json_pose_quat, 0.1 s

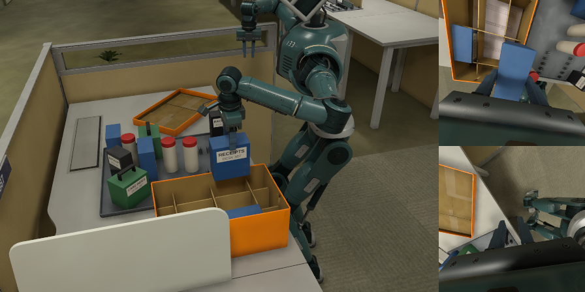R 274 -267 319, 1 0 -100, -100 0 -1, 26. L 342 471 307, 3 -10 -99, 27 -96 10, 60. Base. Camera 294 1526 949, 6 -84 -53, -100 -5 -4
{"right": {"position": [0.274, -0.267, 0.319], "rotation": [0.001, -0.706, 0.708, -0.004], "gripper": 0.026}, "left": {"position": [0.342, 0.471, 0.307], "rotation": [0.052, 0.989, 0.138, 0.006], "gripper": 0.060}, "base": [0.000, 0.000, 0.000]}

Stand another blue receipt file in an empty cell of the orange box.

{"left": {"position": [0.341, 0.470, 0.300], "rotation": [0.047, 0.989, 0.137, 0.013], "gripper": 0.055}}
